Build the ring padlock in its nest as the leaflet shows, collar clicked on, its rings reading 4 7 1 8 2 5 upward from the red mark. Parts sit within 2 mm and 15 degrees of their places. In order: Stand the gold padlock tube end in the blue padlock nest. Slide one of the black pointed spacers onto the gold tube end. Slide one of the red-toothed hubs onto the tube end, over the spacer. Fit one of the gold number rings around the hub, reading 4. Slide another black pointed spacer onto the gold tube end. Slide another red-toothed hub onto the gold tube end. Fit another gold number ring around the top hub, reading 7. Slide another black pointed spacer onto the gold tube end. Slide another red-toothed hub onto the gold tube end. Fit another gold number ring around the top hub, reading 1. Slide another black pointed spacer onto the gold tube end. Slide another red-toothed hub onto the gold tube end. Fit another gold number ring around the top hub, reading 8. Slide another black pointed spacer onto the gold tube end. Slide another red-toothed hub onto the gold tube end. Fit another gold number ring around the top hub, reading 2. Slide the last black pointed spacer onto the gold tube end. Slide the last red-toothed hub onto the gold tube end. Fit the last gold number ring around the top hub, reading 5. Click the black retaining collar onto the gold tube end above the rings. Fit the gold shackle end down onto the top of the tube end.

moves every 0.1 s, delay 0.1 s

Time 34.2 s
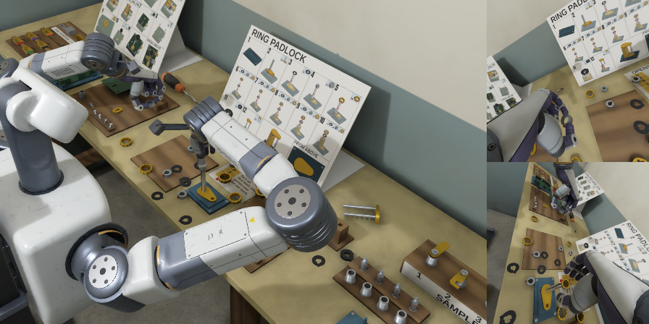C541 R479706500502600503490497599040t515519624i521574625m504575625r487575622l473577609e526656404 L442707555512599490436500423009t518470607i518437608m506455563r490457556l478458551e350696568

Ri499502501m500499500
Rt500493502i498509502m501490495r500495498l500499500
Rt500481501i497520501m501477480r501480486l502485497
Rt500474499i495524498m502472461r502468467l506466481
Rt500476497i495521496m502481457r502472454l506466463
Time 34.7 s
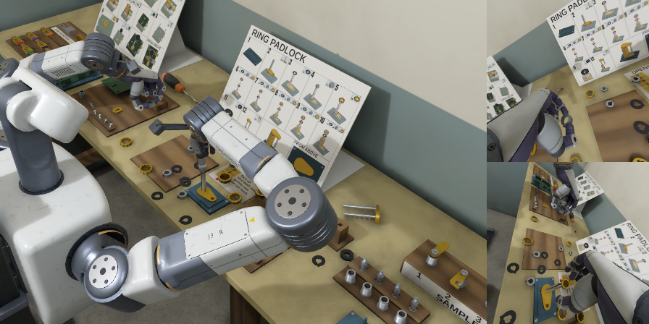C541 R479706500502600503490497599051t515507626i519590627m504556612r488560613l474567607e526656404 L442707555512599490436500423009t518470607i518437608m506455563r490457556l478458551e350696568

Ri497512497m501493472r502488462l503479458
Rr501498479l501496471
Rm500500497l500500487
Rr500500498l500501497
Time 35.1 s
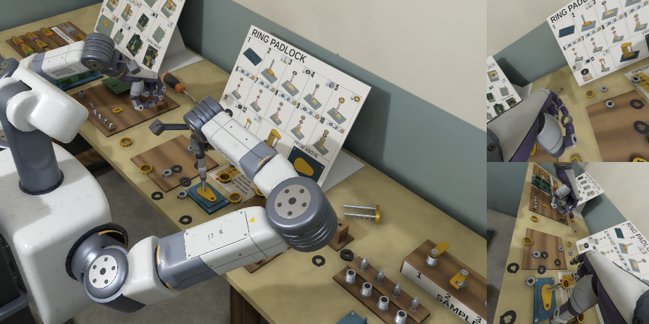C541 R479706500502600503490497599072t515488623i515606623m506544576r490540569l479538564e526656404 L442707555512599490436500423009t518470607i518437608m506455563r490457556l478458551e350696568

Rr500500498l500500499
hold
R498501500t500511502i500490502
R491507500499497501500t500516500i500482498
R481514500499493503500t500515498i500484497
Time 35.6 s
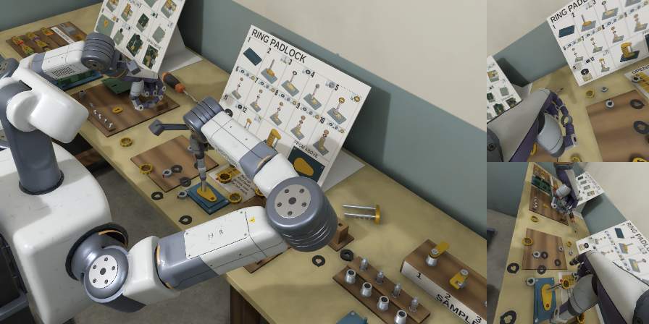C541 R478707500502600503489497599057t515497624i515595625m506544575r490540566l479539560e526657405 L442707555512599490436500423009t518470607i518437608m506455563r490457556l478458551e350696568

R470522500498489505500t500511493i500487487
R462527500497487507500t501512486i501488485
R456532501497485508500t501510486i501489488
R454533501497484508500t501511489i500497494e501517533
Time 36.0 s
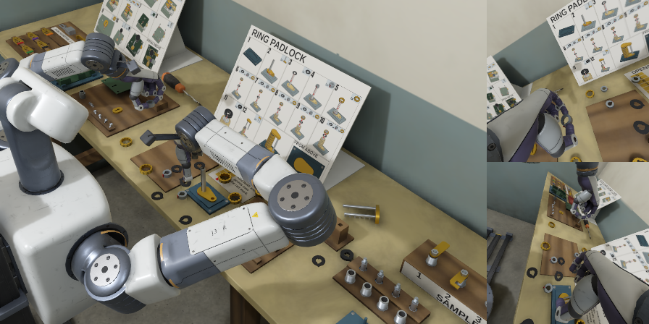C541 R466716500495600500475499597034t516512614i516578610m506544575r490540566l479539560e527660411 L442707555512599490436500423009t518470607i518437608m506455563r490457556l478458551e350696568

R460533501496486507500t500505495i500498499e500517532
R471529500497489506500i500497500e500517525
R483526500498494504500t500501500i500499500m500500499l500500499
R491523499t500504499i500497499m500500498r500500498l500501498
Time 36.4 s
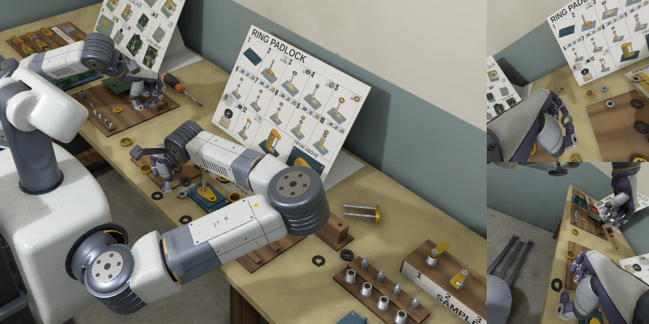C541 R451729500486599493458500591025t516519606i516574608m506544575r490540566l478539560e527668424 L442707555512599490436500423009t518470607i518437608m506455563r490457556l478458551e350696568

R497515500t500501500i500499500m500500499r500500499l500500499
Rt500502499i500496499m500500499r500500499l501500499
Rt501499500i500500501m500500501r500500501l501500501
Rt500501500i500498500m500499500
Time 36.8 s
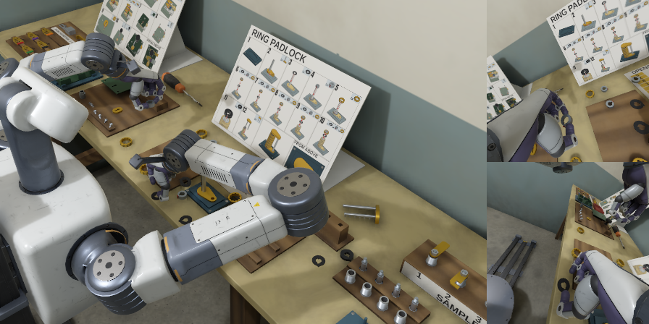C541 R450733500486599493457500591021t516521606i517572607m506544574r490540565l479539559e527670426 L442707555512599490436500423009t518470607i518437608m506455563r490457556l478458551e350696568

Rt501499501i500502501m500500501l500500501
R500501500i500501500
R500503500t500499500
R500505500
R500506500
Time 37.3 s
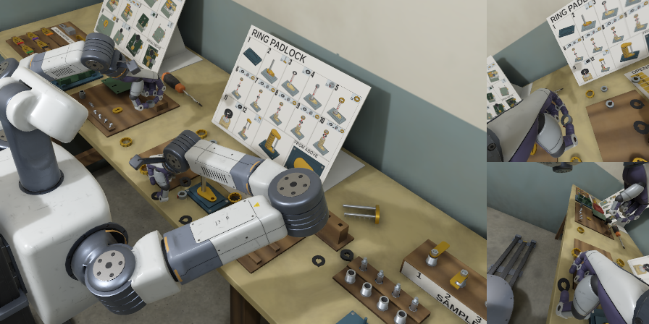C541 R450734500486599493458500591022t517521606i517573608m506544574r490540566l479539560e527671426 L442707555512599490436500423009t518470607i518437608m506455563r490457556l478458551e350696568

R500506500
R501505500
R501505500
R500506500501500500500
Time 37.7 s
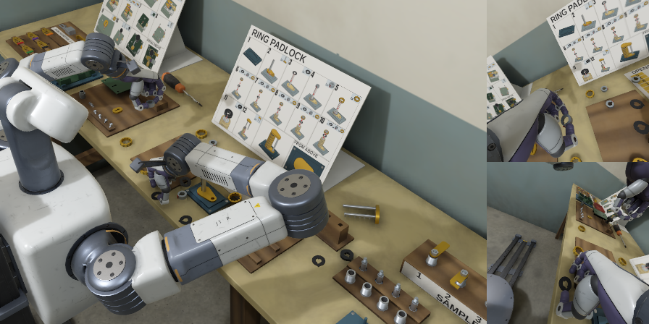C541 R450736500486599493457500591022t517521606i517573608m506544574r490540566l479539560e528672426 L442707555512599490436500423009t518470607i518437608m506455563r490457556l478458551e350696568

R500505500
R500504499
R500502500
hold
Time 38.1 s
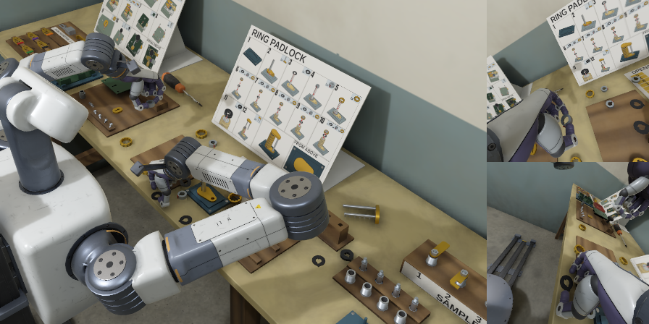C541 R450738500486599494457500590022t517521606i517573608m506544574r490540566l479539560e528673426 L442707555512599490436500423009t518470607i518437608m506455563r490457556l478458551e350696568

hold
hold
R500501500
hold
R500503500
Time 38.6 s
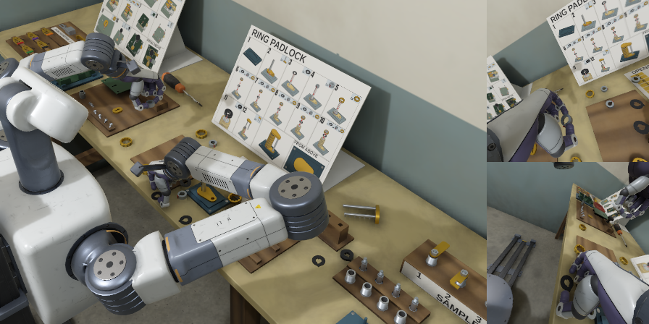C541 R450738500486599494458500591022t517521606i517573608m506544574r490540566l479539560e528673426 L442707555512599490436500423009t518470607i518437608m506455563r490457556l478458551e350696568

R500503500
R500500500
hold
Rt500500501
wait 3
Rt500503500i500498500
Rt501505500i501495500
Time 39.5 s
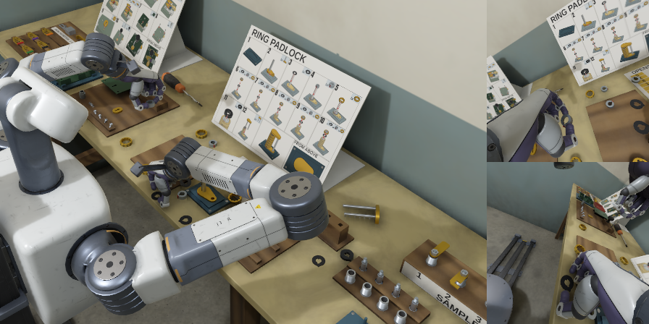C541 R450738500486599494457500591022t516521607i517572608m506544574r490540566l479539560e528673427 L442707555512599490436500423009t518470607i518437608m506455563r490457556l478458551e350696568

R500501500
Ri501495500
Rt500502500i500495500
R500501500i500495500
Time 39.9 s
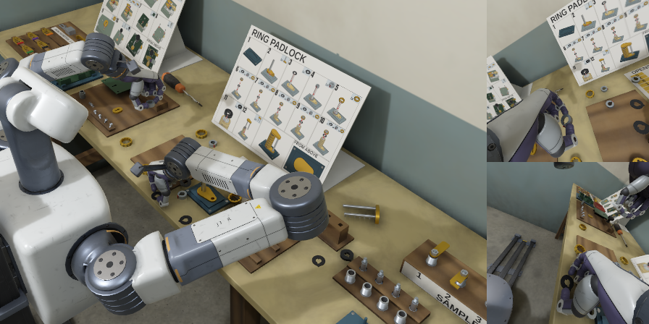C541 R450738500486599494457500591014t517525606i518566608m506544574r490540566l479539560e528673426 L442707555512599490436500423009t518470607i518437608m506455563r490457556l478458551e350696568

Rt500499500i499500500
Rt500501499i501498498m500500499r500500499l500500499
Rt500502499i501497498m500500497r500500497l500500497
R500495500l501500497
R500486500t500503499i500495499m500500497r500500497
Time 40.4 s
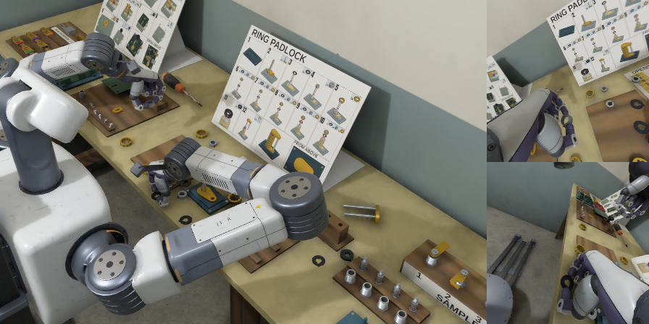C541 R450738500486599494457500591014t517526606i518566607m506544572r490540564l479539558e528673426 L442707555512599490436500423009t518470607i518437608m506455563r490457556l478458551e350696568

R502474501m500500497r500500497l501501498
R505465501m500500497l500500498
R509464502500502500500m500500497r500500497l500500498
R514468503500506501500t499501499i501496498m500500497r500501498l500500498
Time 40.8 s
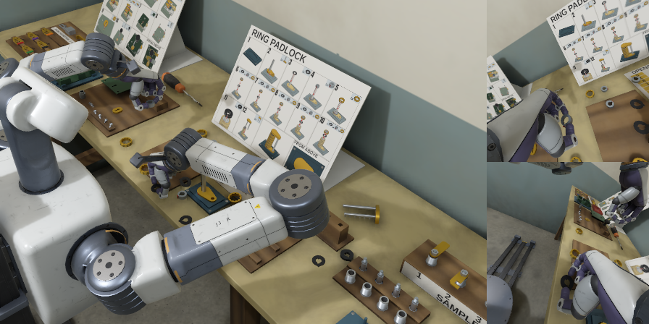C541 R452728500486599494458499591014t518526607i517566608m506544569r490540561l479539555e528668423 L442707555512599490436500423009t518470607i518437608m506455563r490457556l478458551e350696568

R516475504501513502500t499500499l500501499e498483484
R516482504501521503500r499502500
R519488504502529503500m500500501
R524489505503534503500i500497499l500500501
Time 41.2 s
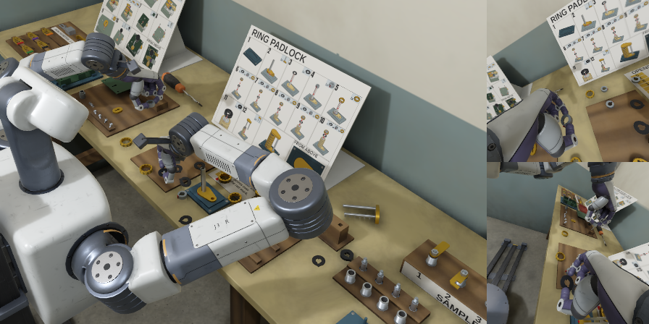C541 R457718502482598498477498597014t517525606i518566608m506544566r490541559l479540554e527662416 L443707555512599490436500423009t518470607i518437608m506455563r490457556l478458551e350696568

R530490505504538503500
R532490505505541502500t499502499
R530491503505543502500e493484496
R526491501506543501500t500503499i501495499m500500499l501500499e490481504
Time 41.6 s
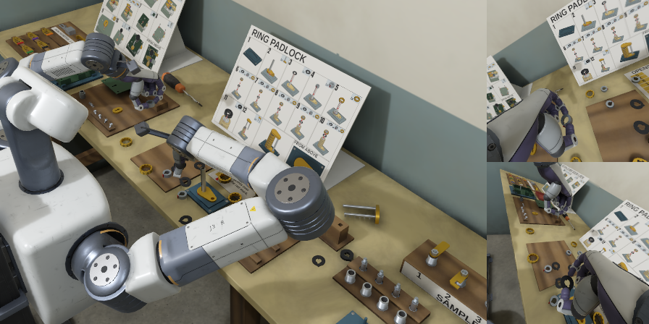C541 R469715504482597514529492595014t517525606i517566608m506544567r490542560l478540555e525656412 L443707555512599490436500423009t518470607i518437608m506455563r490457556l478458551e350696568

R522491497506542500500t500504499i501495498r500500499e486479512
R518491494506542499500m500500498r500500498l500501498e483476520
R514491491505542499500e478474527
R510493489505542498500t500503498e473473533
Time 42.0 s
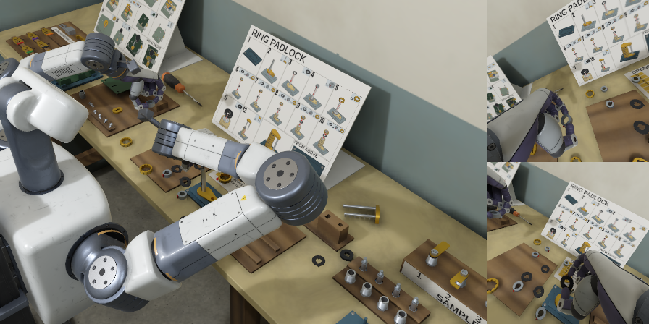C541 R478711504493595530576486564014t517526607i518566608m506544566r490542559l478541553e519647418 L443707555512599490436500423009t518470607i518437608m506455563r490457556l478458551e350696568

R506495490504539497500m500501499r500501499e470476536
R504497491503536496500
R502499493502530497500
R502501494501524497500
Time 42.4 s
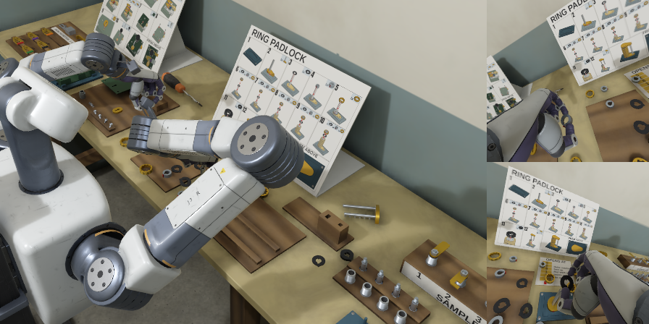C541 R481708500513593535596480518014t517526607i518566608m506545565r490543558l478541552e509640430 L442707555512599490436500423009t518470607i518437608m506455563r490457556l478458551e350696568

R503507495501515498500
R503515495500507499500
R502515496
R501509498
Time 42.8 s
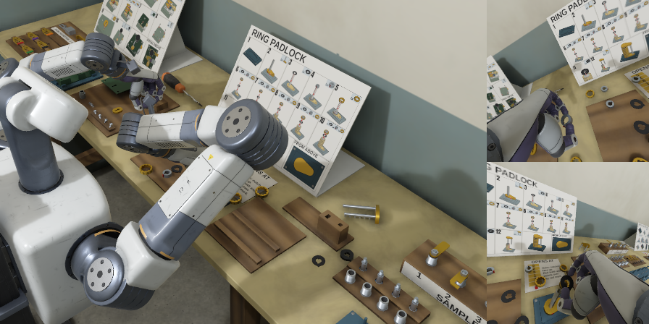C541 R483712498521592533598478500014t517526607i518566608m506545565r490543558l478541552e506641436 L442707555512599490436500423009t518470607i518437608m506455563r490457556l478458551e350696568

hold
hold
hold
R499500501
R497501502501501501500
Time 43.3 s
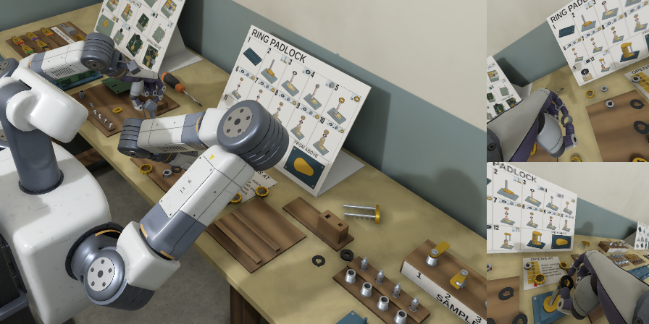C541 R483713498521592532598478500014t517526607i518566608m506545565r490543558l478541552e506641436 L442707555512599490436500423009t518470607i518437608m506455563r490457556l478458551e350696568

R496501503
R496501504501501502500
R496501504501501502500
R495502504
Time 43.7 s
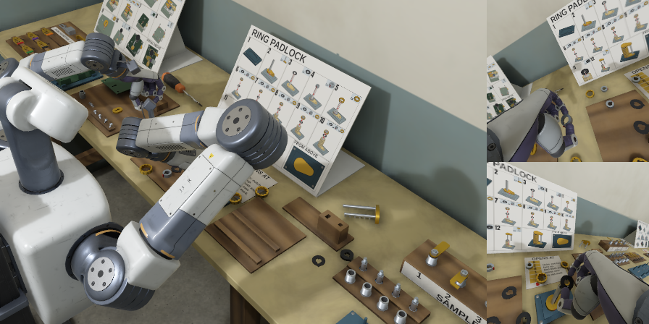C541 R481713499519592533598480499014t517526607i518566608m506545565r490543558l478541552e506642438 L442707555512599490436500423009t518470607i518437608m506455563r490457556l478458551e350696568

R495502504501501501500
R496503503
R499504501
R501504500
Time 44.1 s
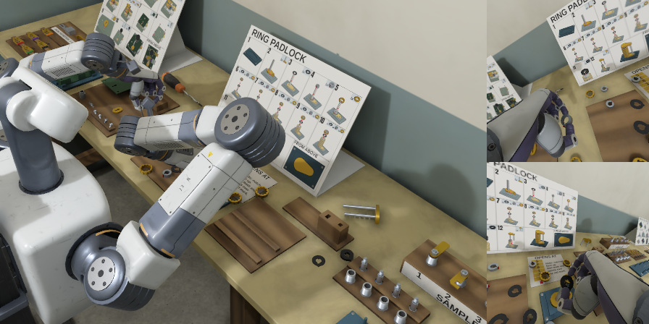C541 R479714500519592534598481497014t517526607i518566608m506545565r490543558l478541552e505642440 L442707555512599490436500423009t518470607i518437608m506455563r490457556l478458551e350696568

R501504501e498499501
R501503501499501502500
R500503501497500504500
R501503500495500507500
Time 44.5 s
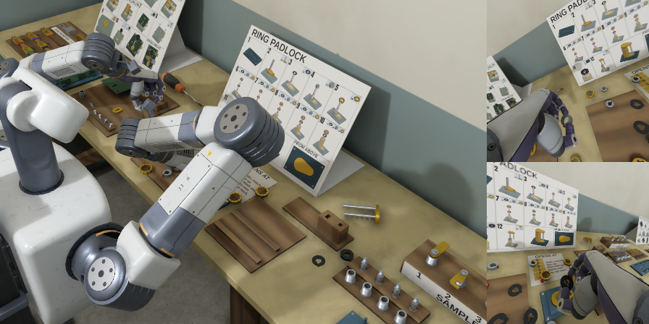C541 R480716501517593533598483497014t517526607i518566608m506545565r490543558l478541552e505643440 L442707555512599490436500423009t518470607i518437608m506455563r490457556l478458551e350696568

R501504500493500508500
R501503500494500507500t499502498i501496498
Rm500499501r500499501l501500501
R500500500m500499502
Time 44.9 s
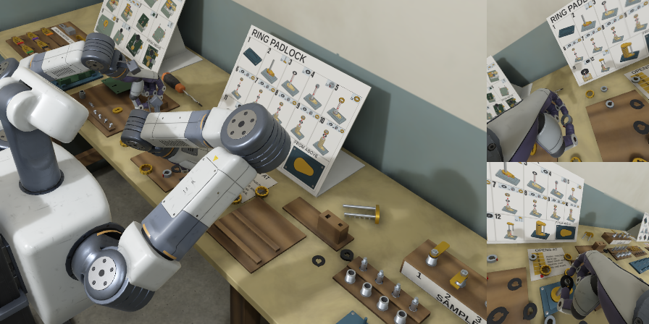C541 R480717500509596526600492498014t517526607i518566608m506545565r490543558l478541552e508645438 L443707555512599490436500423009t518470607i518437608m506455563r490457556l478458551e350696568

Rr500499501l501499501
Rr500500501
R500501500499501501500i500495498
R500505501496502506500
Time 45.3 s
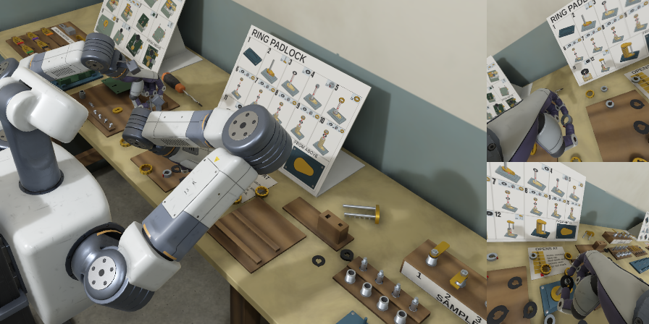C541 R480717500508596526600492498014t517526607i518566608m506544566r490542559l479540554e508645438 L442707555512599490436500423009t518470607i518437608m506455563r490457556l478458551e350696568

R501510501493502509500
R501515501494501507500r500500499
R501519500497500503500t499501499i501496498r499500500
R499522500m500500501r500500501l500500501
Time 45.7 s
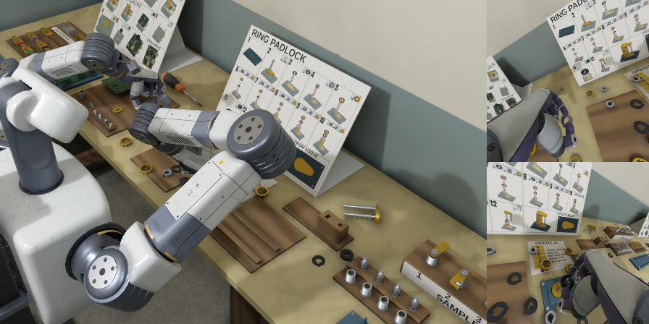C541 R480722501500598519600500496014t517526607i517566608m506544566r490542559l479540554e511649439 L443707555512599490436500423009t518470607i518437608m506455563r490457556l478458551e350696568

R500522500
R500521500
R500518500e500506507
R500515499
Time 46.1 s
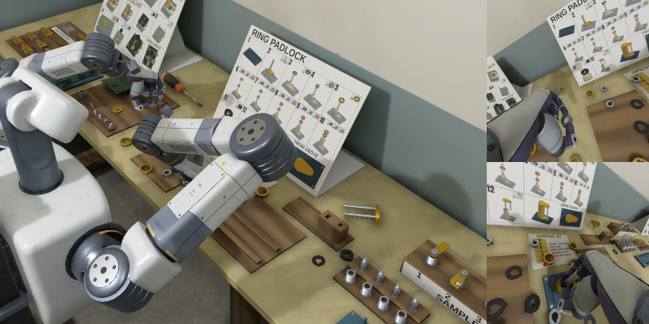C541 R480730501500598518600501496014t517526607i518566608m506544567r490542560l478540554e512653443 L442707555512599490436500423009t518470607i518437608m506455563r490457556l478458551e350696568

R500511500i500497499
Rt500501500i500499500
Rt500498500i500502500
Rt500496500i500504500
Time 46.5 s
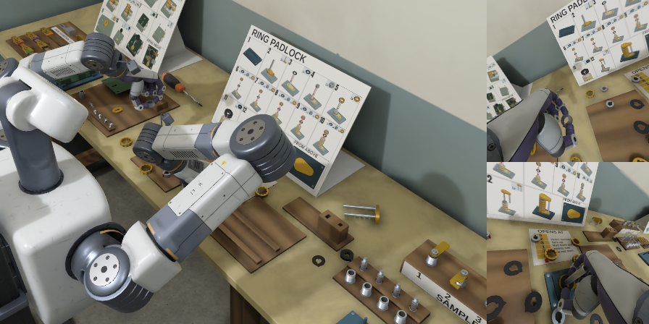C541 R480734500500598518600501496014t517526607i517566608m506544567r490542560l479540554e512654444 L442707555512599490436500423009t518470607i518437608m506455563r490457556l478458551e350696568

Rt499493500i499508500m500500501r500500501
Rt500495500m500500504r500500502l500500502
Rt500498500m500500505
Rm500500505r500500502
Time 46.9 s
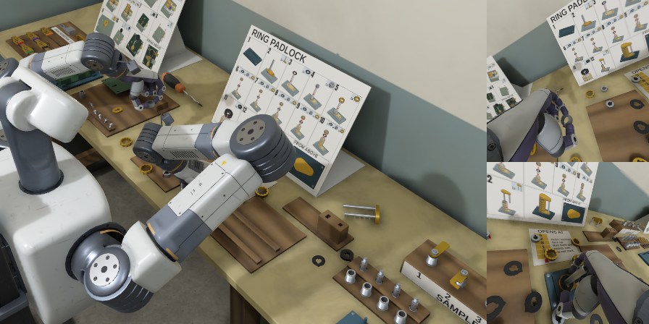C541 R480734501500598519600501496024t516519607i517574608m506544570r490542561l478540556e511654444 L442707555512599490436500423009t518470607i518437608m506455563r490457556l478458551e350696568

Rr500500502l500500502
Rr500500502
R500496500r500500502
R500486500l500500501
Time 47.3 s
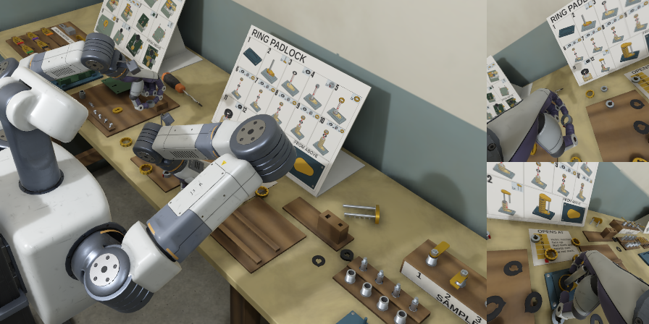C541 R480733500500598518600501497024t516520607i517574608m506544574r490542564l478540558e512654444 L442707555512599490436500423009t518470607i518437608m506455563r490457556l478458551e350696568

R500474500r500499501
R500462500r500499501
R501455499t500501500i500499500l501499501
R505455496500498500500e499480475
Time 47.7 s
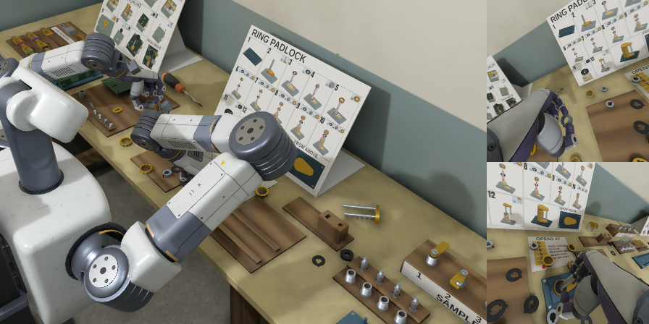C541 R480720500500598519600501496024t516520607i516574608m506544574r490541565l478540559e511648438 L442707555512599490436500423009t518470607i518437608m506455563r490457556l478458551e350696568

R509462493500493500500e504485470
R511478491500486500500e512495467
R513493490500478500500e520507464 L502500498500499500500
R519503486499470500500e528518452 L506500492500497500500
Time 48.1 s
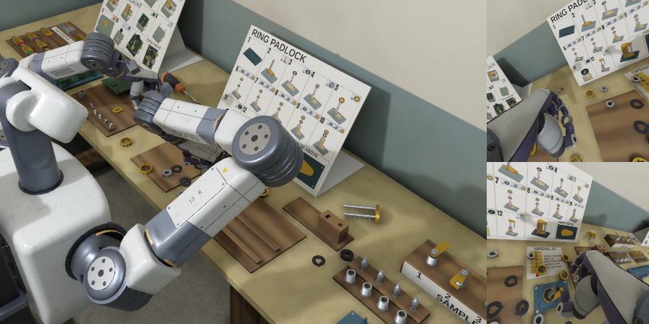C541 R483710497497598518599501513023t516521607i517573608m506544574r490540566l479539559e515645426 L442707555512599490436500423009t518470607i518437608m506455563r490457556l478458551e350696568

R525506482500465500500e532527438 L511501483500494500500
R529508479500461500500e531536427 L518501472500490500500
R530508477500459500500e525542422 L524501463500487500500e558488510
R531508477500458500500e516546422 L530502453500484501500e572471507
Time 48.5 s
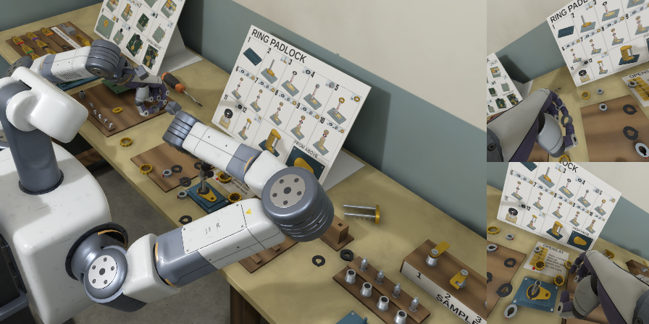C541 R493712490489598514580501560023t516521607i517573608m506544574r490540566l479539559e527658399 L449708546514599491446500416009t518470607i518437608m506455563r490457556l478458551e366695571

R530508477500458500500e507544428 L533501448500482501500e579453499
R529508478501459500500e500539440 L535502445500480501500e583444487
R528507479501460500500 L536502445500479500500e581438475
R528507480501462500500 L534502447500480500500e574441465
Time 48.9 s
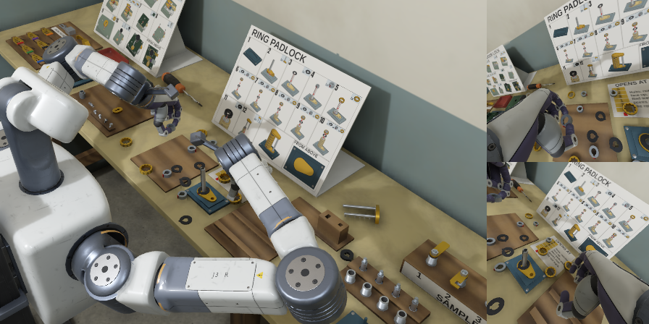C541 R505716481483598506536501593023t516521607i517573608m506544574r490540566l479539559e528673375 L462709525515599495469500405009t518470607i518437608m506455563r490457556l478458551e397675567

R527507480500462499500 L531502450500482500500e564446457
R527507479500460499500 L527502457499483500500e551454456
R528507479500458499500 L522503465499484500500e538460457
R530508478501457500500 L516508475499489500500e525470466
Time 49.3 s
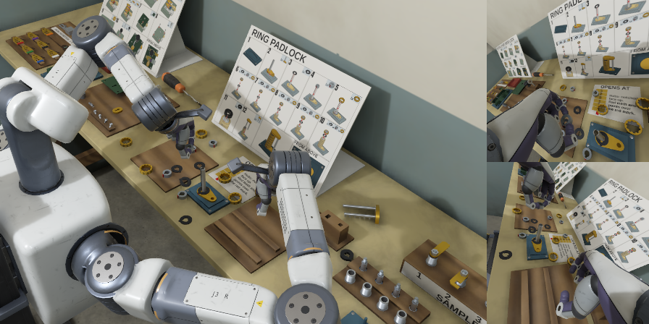C541 R516718472483599496484501599023t516521607i517573608m506544574r490540566l479539559e527681369 L473710508515599499493500400009t518470607i518437608m506455563r490457556l478458551e418656550

R529508479501457500500 L511513483e514479476
R528508479501458500500 L506511492e506490488
R528508479500457499500
R528508478500457499500 L500501500
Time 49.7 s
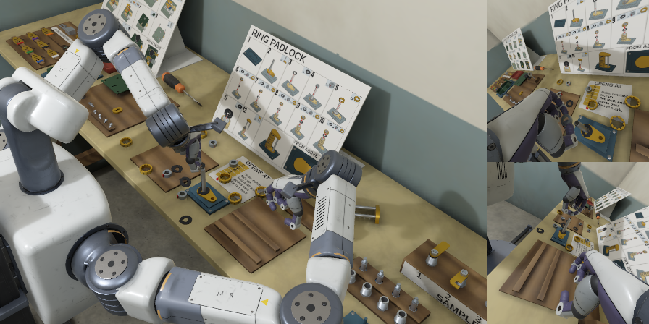C541 R526721464486599490439499579023t516521607i517573608m506544574r490540566l479539559e529684373 L476713503515599500497500400009t518470607i518437608m506455563r490457556l478458551e422650544

R528508477500457499500
R528508478499458499500
R527508479499459499500e506499529
R520506484499464499500
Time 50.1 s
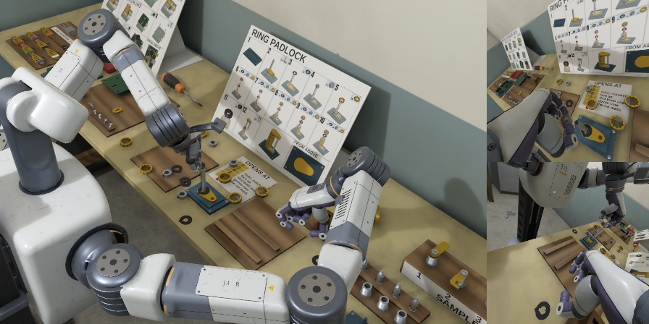C541 R538725454495599485404499528023t516521607i517573608m506544574r490540566l479539559e533686386 L476713503515599499497500400009t518470607i518437608m506455563r490457556l478458551e422650544

R513504489499469499500e503494521
R511506491499476499500e501495513 L499500500
R512509491499484499500e500494507
R511515491499491499500e499494501
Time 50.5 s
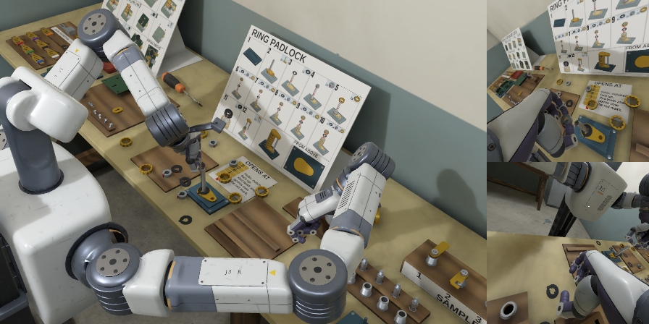C541 R543727450500599484400499495023t516521607i517573608m506544574r490540566l479539559e533685391 L476713503515599499497500400009t518470607i518437608m506455563r490457556l478458551e422650544

R508518494e499496500
R504515497
hold
hold
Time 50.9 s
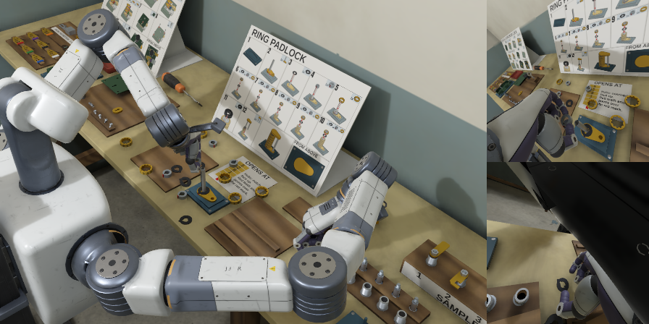C541 R546733448501599484400500491023t516521607i517573608m506544574r490540566l479539559e533684391 L476714503515599499496500400009t518470607i518437608m506455563r490457556l478458551e422650544

hold
L501500499
L503501498500501500500
L505502497500502501500e502497496
L505503497500503501500e502495495
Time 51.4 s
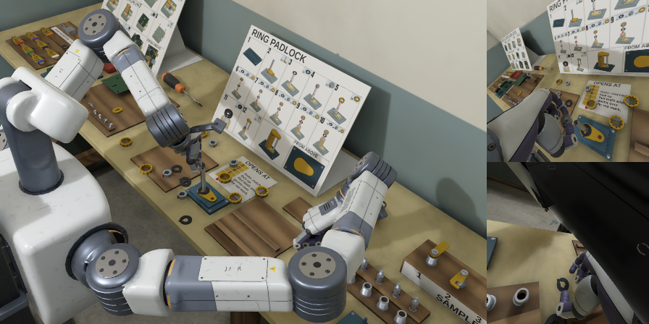C541 R546732448501599484400500491023t516521607i517573608m506544574r490540566l479539559e533684391 L477714503515599499495500400009t518470607i518437608m506455563r490457556l478458551e423650543

L505502497500503501500e501494495
L505502497500503501500e502496495
L505502497500503501500e502497495
L505502497500503501500e502497495
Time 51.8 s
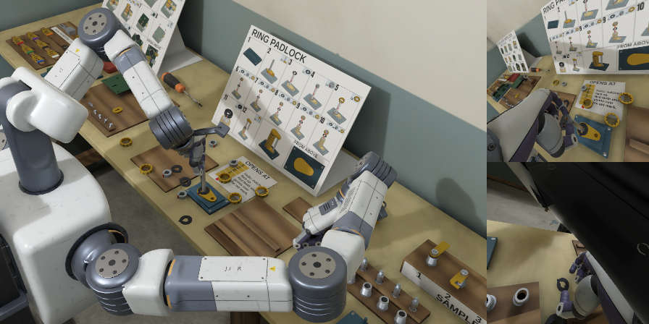C541 R546732448501599484400500491023t516521607i517573608m506544574r490540566l479539559e533684391 L479715502513599499492500400009t518470607i518437608m506455563r490457556l478458551e423649542

R500500500 L503503498
L501504499
L500505500
L500504500
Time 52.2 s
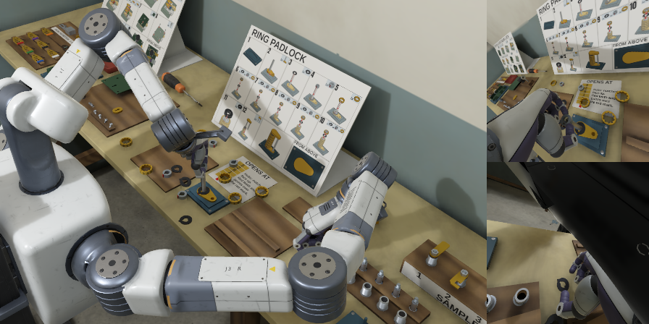C541 R546732448501599484400500491023t516521607i517573608m506544574r490540566l479539559e533684391 L480716501513599498490500401009t518470607i518437608m506455563r490457556l478458551e424648541

L500504500
L500504500
L500504500
L500504500
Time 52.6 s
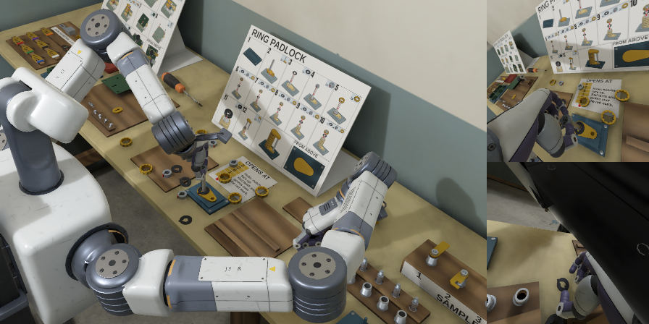C541 R546732448501599484400500491023t516521607i517573608m506544574r490540566l479539559e533684391 L480718501513599498490500401009t518470607i518437608m506455563r490457556l478458551e425649541

L500503500
hold
hold
hold
L500506500
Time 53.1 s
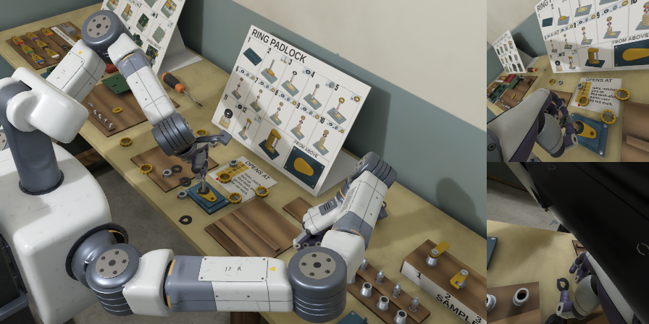C541 R546732448501599484400500491023t516521607i517573608m506544574r490540566l479539559e533684391 L480719501513599498490500401009t518470607i518437608m506455563r490457556l478458551e425649541

L500512500500499499500
L500519500
L500522500
L500524500
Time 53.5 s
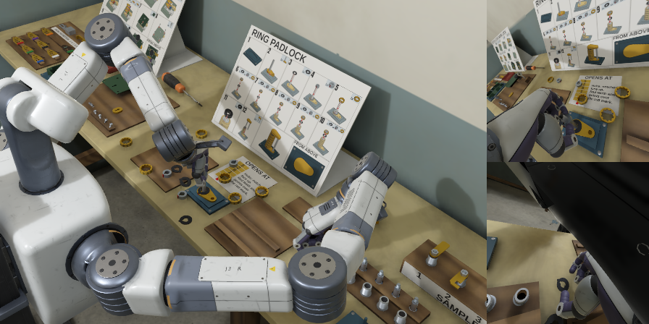C541 R546732448501599484400500491023t516521607i517573608m506544574r490540566l479539559e533684391 L480725501513599498491500400009t518470607i518437608m506455563r490457556l478458551e427653541

L500522500
L500518500
L500514500t499498499i501505498
L500509500t500499499i501502499
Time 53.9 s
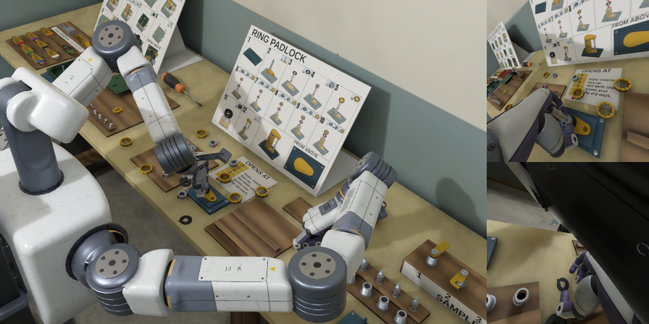C541 R546732448501599484400500491023t516521607i517573608m506544574r490540566l479539559e533684391 L480732501513599499491500400009t518470607i518437608m506455563r490457556l478458551e430656541

Lt500501500i500499500
L500500500t500504501i499497500
Lt500506501i499495500
Lt499507500i499493500m500501505r500502504l501502503
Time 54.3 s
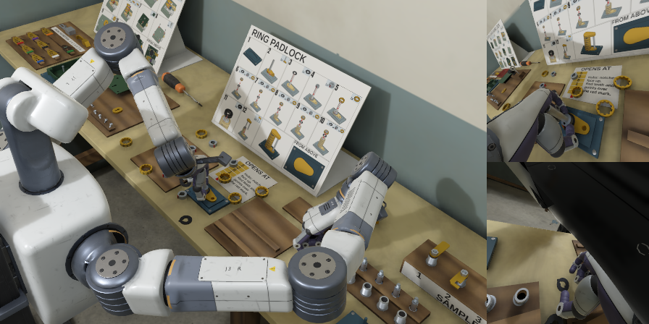C541 R546732448501599484400500491023t516521607i517573608m506544574r490540566l479539559e533684391 L480733501513599498491500400014t518474607i517434608m506455563r490457556l478458551e430657541

Lt499503499i499495499m500501506r500501504l500501503
Li500498499m500501511r500502507l500501504
Lm500500509r500501504l500501502
Lm500499509r500500504l501502504
